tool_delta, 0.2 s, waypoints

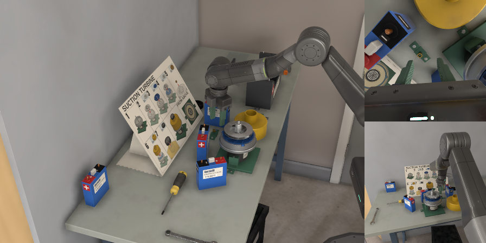R 110 1044 1515, -2 100 -1, 58 1 -82, 49. Camera 1129, -2 57 82, 100 3 0

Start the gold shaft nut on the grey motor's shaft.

R499485536500503490500
